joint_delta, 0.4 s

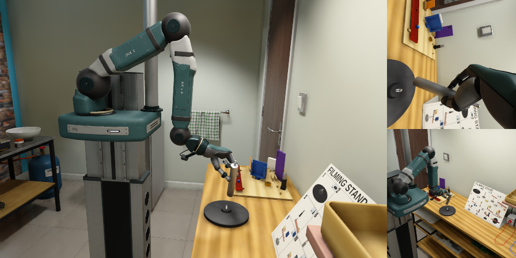R joints -91 51 132 -65 -44, 65 500 166, 41 52 -75, -57 79 23, 10, tips 17 29 124, 17 64 125, 7 45 63. Torso joints 836. Base. Camera 881 432 511, -97 -9 -21, -10 99 2

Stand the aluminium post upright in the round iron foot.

R469561516388320490t502521493i502480493m500500500 B500500500
